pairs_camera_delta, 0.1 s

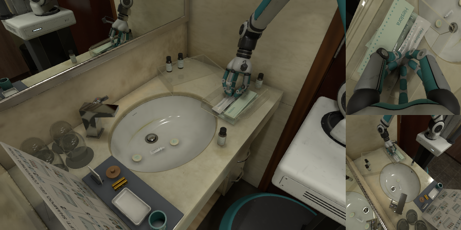R 258 -97 943, -19 93 32, -44 -37 82, 28, tips 0 -21 146, 20 -7 147, 12 17 147, -14 19 146, -23 -7 145. Base. Camera 1416, -4 -74 -68

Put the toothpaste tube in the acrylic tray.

position x=+0 y=+0 z=+0 grip=-2 thumb thumb_x=+0 thumb_y=+0 thumb_z=+0 index index_x=+0 index_y=+0 index_z=+0 middle middle_x=+0 middle_y=+0 middle_z=+0 ring ring_x=+1 ring_y=-2 ring_z=+1 little little_x=+2 little_y=+0 little_z=+1 | base forward=+0 left=+0 turn_left=+0.0
